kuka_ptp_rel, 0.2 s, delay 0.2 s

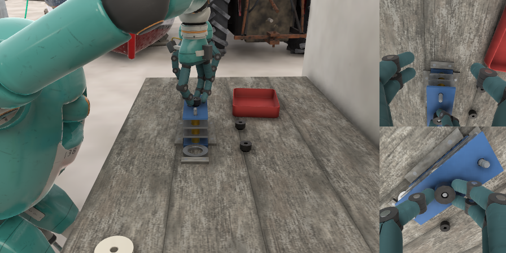R joints 145 46 -89 99 117 -84 27, 448 10 97, 0 1 -100, 58 82 1, 20, tips 0 -18 145, 12 20 147, -12 18 146. L joints 147 74 -93 113 -62 88 69, 446 156 118, -1 -1 -100, 100 3 -1, 73, tips 0 46 145, 12 -44 146, -12 -45 146. Torso joints 341. Base. Camera 475 -784 385, -5 91 -42, 100 4 -2

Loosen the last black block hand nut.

R: PTP_REL {A1 -1.44, A2 0.00, A3 1.85, A4 -0.14, A5 -0.97, A6 -1.33, A7 -11.71}
R: GRIP(0.7)
R: SET_thumb({thumb_x 0.0, thumb_y -0.7, thumb_z 2.1})
R: SET_index({index_x 0.0, index_y 0.0, index_z 0.8})
R: SET_middle({middle_x 0.0, middle_y 1.1, middle_z 1.2})
L: GRIP(73.7)
